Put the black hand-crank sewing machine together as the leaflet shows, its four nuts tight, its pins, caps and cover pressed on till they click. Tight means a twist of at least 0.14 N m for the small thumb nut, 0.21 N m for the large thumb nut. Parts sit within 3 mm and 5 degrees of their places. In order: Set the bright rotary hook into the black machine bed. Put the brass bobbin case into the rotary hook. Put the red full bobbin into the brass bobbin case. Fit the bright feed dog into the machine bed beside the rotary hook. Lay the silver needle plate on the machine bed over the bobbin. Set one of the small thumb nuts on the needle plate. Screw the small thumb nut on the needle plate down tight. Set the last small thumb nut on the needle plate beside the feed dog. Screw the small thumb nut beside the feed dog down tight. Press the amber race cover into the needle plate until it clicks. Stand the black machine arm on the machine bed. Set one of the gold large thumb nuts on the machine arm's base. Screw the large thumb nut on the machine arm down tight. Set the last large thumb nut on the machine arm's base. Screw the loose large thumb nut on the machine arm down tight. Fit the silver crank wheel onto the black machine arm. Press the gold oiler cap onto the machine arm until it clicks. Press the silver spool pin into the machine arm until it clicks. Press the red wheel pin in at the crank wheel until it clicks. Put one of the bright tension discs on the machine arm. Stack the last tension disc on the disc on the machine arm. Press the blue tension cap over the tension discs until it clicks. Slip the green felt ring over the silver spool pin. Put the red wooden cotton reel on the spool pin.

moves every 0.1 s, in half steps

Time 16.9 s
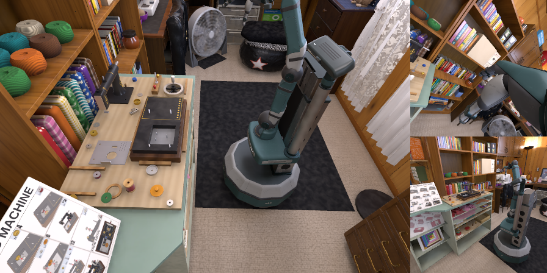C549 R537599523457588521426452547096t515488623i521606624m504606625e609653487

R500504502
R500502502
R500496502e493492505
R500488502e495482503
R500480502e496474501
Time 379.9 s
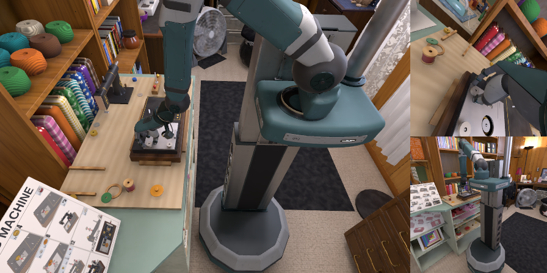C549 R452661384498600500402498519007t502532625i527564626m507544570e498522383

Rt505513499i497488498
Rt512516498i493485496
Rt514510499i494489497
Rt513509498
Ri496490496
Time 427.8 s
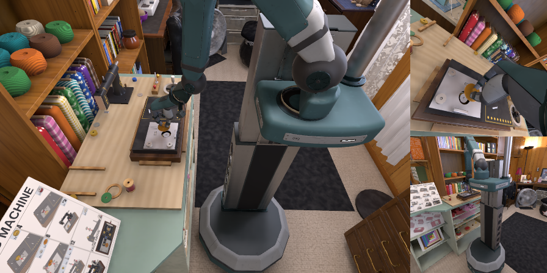C549 R464651400498600500406498534001t515535624i516557625m507545563e508513391

R509518524
hold
hold
hold
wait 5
R507508518
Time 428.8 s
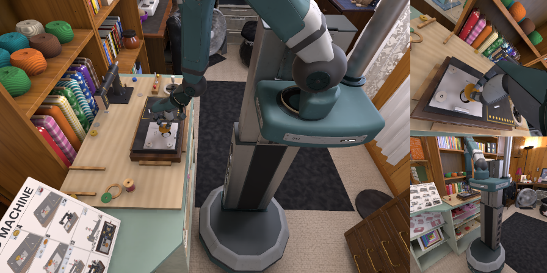C549 R465653400498600501406498534001t515535624i516557625m507545563e507515392

R507514518
R507518518
R509518518
R509518520
R509516520
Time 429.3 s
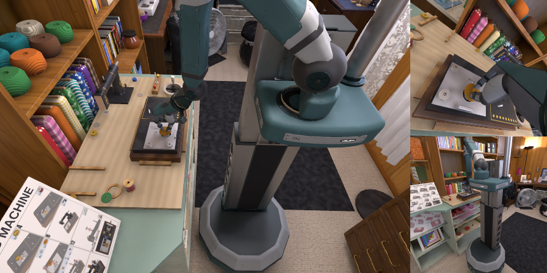C549 R465657400498600501406498534001t515535624i516557625m507545563e504518393

R507510520
hold
hold
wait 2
R507506520
hold
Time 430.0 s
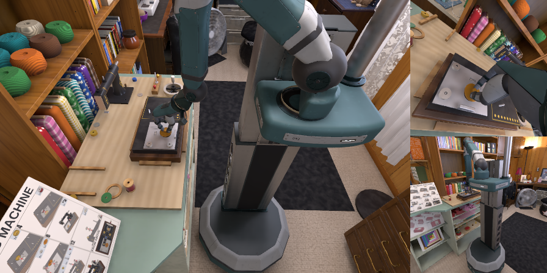C549 R465658400498600501406498534001t515535624i516557625m507545563e503519393

R507508520
R507508520
R507508520
R507508520
R507510520
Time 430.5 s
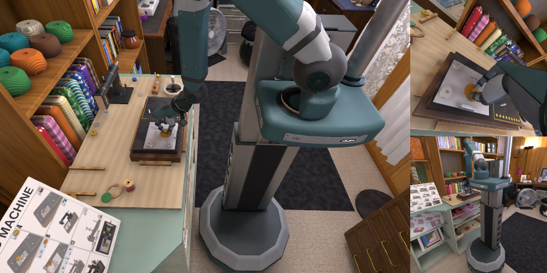C549 R465660400498600501406498534001t515535624i516557625m507545563e502521393

R507510520
R507502520
hold
hold
hold
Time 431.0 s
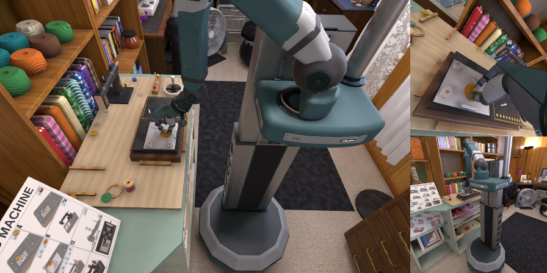C549 R465660400498600501406498534001t515535624i516557625m507545563e502521393

hold
hold
hold
R507506520
R507508520
R507512520
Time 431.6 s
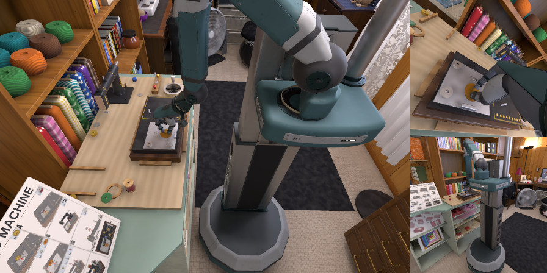C549 R465660400498600501406497534001t515535624i516557625m507545563e502521394

R507514520
R507516520
R507520520
R507522520
R505502520
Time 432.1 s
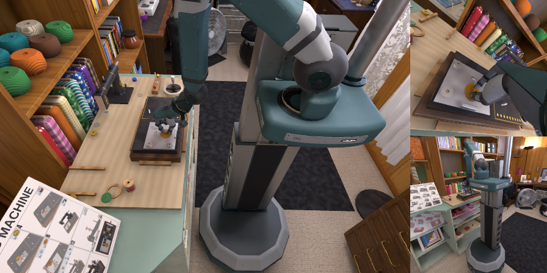C549 R465660400497600501406497534001t515535624i516558625m507545563e502521394

hold
hold
hold
hold
hold
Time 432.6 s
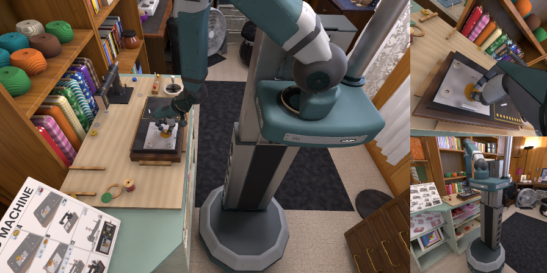C549 R465660400498600501406498534001t515535624i516557625m507545563e502521394

R507504520t502517494i503485494m500500499
Rt501507498i501493498
Rt500499500i500501500m500500501
Rt500497500i499503500m500500501
Rt500496500i500504500
hold
Ri500502500
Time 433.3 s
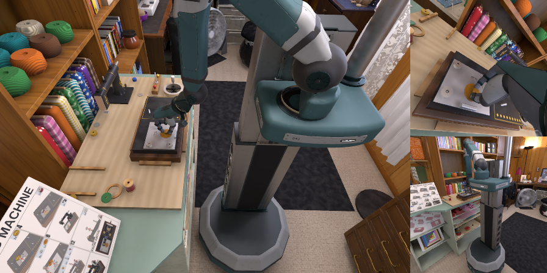C549 R465660400498600501406498534006t515532623i516561625m507545564e502521394

Rt500497501
Ri499501500
Rt500497501
Rt500496500
R507494520
R507480520t500496500
R507468520t500499500i500501500m500500502
R507464520t501501500
